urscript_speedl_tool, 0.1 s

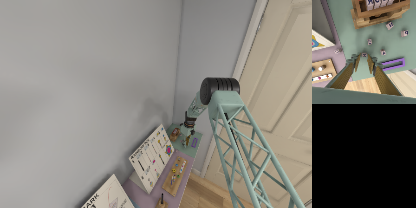R 298 830 751, 0 100 0, 81 0 59, 32. Base. Camera 863, 0 45 89, 100 0 0

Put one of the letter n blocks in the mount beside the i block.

speedl(in_tool([0.001, -0.005, -0.001, 0.00, 0.00, 0.00]), a=5)
rq_move(255)
set_base([0.000, 0.000, 0.00])
